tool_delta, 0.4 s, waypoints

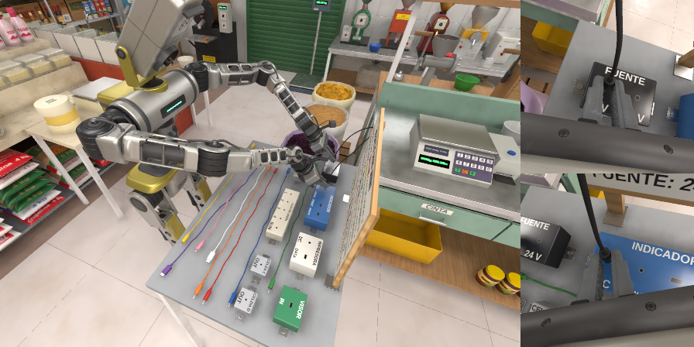R 257 662 648, 69 72 7, 10 0 -99, 12. L 325 669 812, 67 72 -20, -29 0 -96, 11. Base. Camera 747, 1 69 73, 100 -1 0

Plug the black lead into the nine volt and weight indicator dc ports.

R492500509501500500488 L492500509500500500489 B500500500
